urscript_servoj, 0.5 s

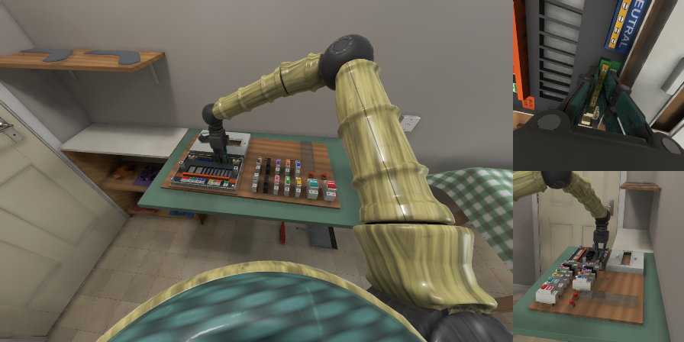R joints 114 15 51 88 -62 -61 -12, 794 20 57, -2 -1 -100, 94 -35 -1, 13. Torso joints 598. Base. Head -12 46. Camera 129 -17 628, 68 -14 -72, -21 -98 0
servoj([1.9836, 0.2540, 0.8849, 1.5439, -1.0796, -1.0699, -0.2034])
rq_move(225)
set_torso([0.598])
set_base([0.000, 0.000, 0.0000])
set_head([-0.2089, 0.8023])

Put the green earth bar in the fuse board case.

servoj([1.9754, 0.2492, 0.8780, 1.5406, -1.0829, -1.0607, -0.2023])
rq_move(254)
set_base([0.000, 0.000, -0.0001])
